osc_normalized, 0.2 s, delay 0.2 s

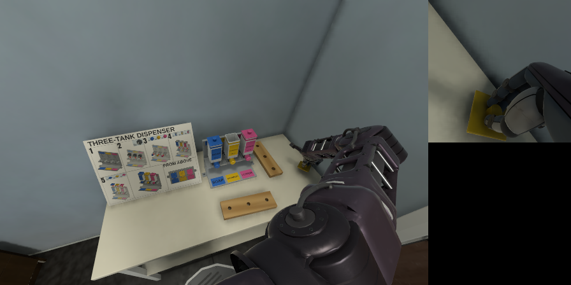R 221 -698 51, 0 0 -100, -7 -100 0, 9, tips 12 26 104, 20 47 106, 5 49 105, -8 34 50, -18 33 45. Base. Head -36 45. Camera 115 -52 679, 57 -41 -71, -59 -81 0

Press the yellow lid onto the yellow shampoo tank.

[0.000, 0.000, 0.000, 0.000, 0.000, 0.000, 1.00, 0.000, 0.000, 0.000, 0.000, 0.000, 0.000, 0.000, 0.000, 0.000, 0.000, 0.000, 0.000, 0.000, 0.000, 0.000, 0.000, 0.000, 0.000, 0.000, 0.000]
